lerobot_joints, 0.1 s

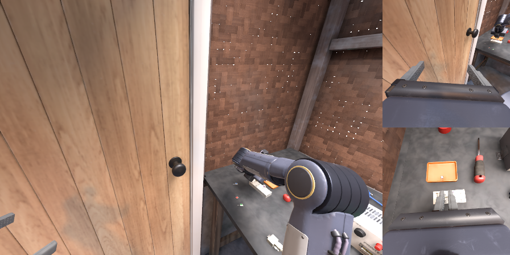R joints 3 24 -13 88 118 -58 93, 508 -494 863, 14 -63 -76, -98 -22 0, 9. L joints -4 -45 -9 122 25 48 113, 310 235 1081, 81 -48 -33, -55 -81 -20, 110. Torso joints 329. Base. Camera 61 -24 1379, 89 -24 -40, -26 -97 0
{"right_j1.pos": 2.9, "right_j2.pos": 23.8, "right_j3.pos": -12.7, "right_j4.pos": 88.2, "right_j5.pos": 117.9, "right_j6.pos": -57.5, "right_j7.pos": 92.9, "right_grip.pos": 8, "left_j1.pos": -3.6, "left_j2.pos": -44.5, "left_j3.pos": -8.9, "left_j4.pos": 122.0, "left_j5.pos": 25.4, "left_j6.pos": 47.9, "left_j7.pos": 112.6, "left_grip.pos": 100, "t1.pos": 329.1, "forward.pos": 0.0, "left.pos": 0.0, "turn_left.pos": 0.0}

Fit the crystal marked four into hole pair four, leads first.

{"right_j1.pos": 4.7, "right_j2.pos": 20.2, "right_j3.pos": -13.5, "right_j4.pos": 91.5, "right_j5.pos": 117.2, "right_j6.pos": -55.5, "right_j7.pos": 91.6, "right_grip.pos": 0, "left_j1.pos": -3.6, "left_j2.pos": -44.5, "left_j3.pos": -8.9, "left_j4.pos": 122.0, "left_j5.pos": 25.4, "left_j6.pos": 47.9, "left_j7.pos": 112.6, "left_grip.pos": 100, "t1.pos": 329.1, "forward.pos": 0.1, "left.pos": -0.1, "turn_left.pos": 0.0}
